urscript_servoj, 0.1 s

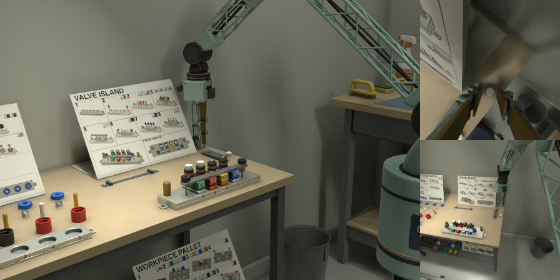R joints 104 42 92 0 46 -8, -176 -814 31, 0 0 -100, -99 11 0, 38. Torso joints 21. Base. Camera 1758 -305 621, -93 -23 -28, -23 97 -2
servoj([1.8185, 0.7333, 1.6009, -0.0021, 0.8071, -0.1370])
rq_move(200)
set_torso([0.021])
set_base([0.000, 0.000, 0.0000])

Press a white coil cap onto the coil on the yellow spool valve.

servoj([1.8184, 0.7347, 1.6046, -0.0021, 0.8000, -0.1368])
